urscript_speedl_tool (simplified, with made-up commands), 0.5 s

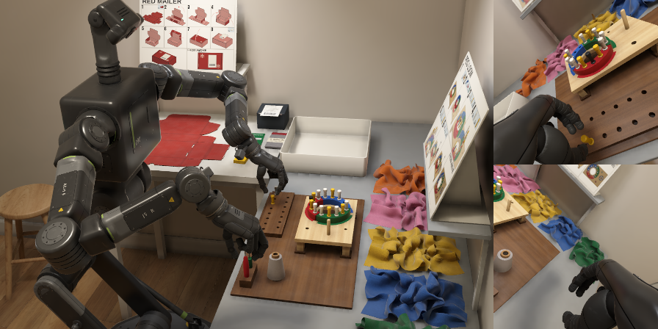R -43 829 1150, 0 100 0, 100 0 -5, 30, tips 15 24 124, 23 69 126, 6 69 125, -10 40 66, -21 39 59. L 35 964 1678, 0 100 0, -100 0 9, 22, tips 15 -28 124, 24 -65 126, 6 -66 125, -10 -40 66, -22 -39 59. Base. Camera 1039, -2 46 89, 100 5 0

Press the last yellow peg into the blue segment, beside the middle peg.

right: speedl(in_tool([0.000, 0.000, 0.000, 0.00, 0.00, 0.00]), a=5)
right: rq_move(177)
right: set_thumb([0.000, 0.000, 0.000])
right: set_index([0.000, 0.000, 0.000])
right: set_middle([0.000, 0.000, 0.000])
right: set_ring([0.000, 0.000, 0.000])
right: set_little([0.000, 0.000, 0.000])
left: speedl(in_tool([0.002, -0.002, 0.014, 0.00, 0.00, 0.00]), a=5)
left: rq_move(204)
left: set_thumb([0.002, -0.007, -0.001])
left: set_index([0.000, 0.006, -0.001])
left: set_middle([0.000, 0.000, 0.000])
left: set_ring([0.000, 0.000, 0.000])
left: set_little([0.000, 0.000, 0.000])
set_base([0.000, 0.000, 0.000])
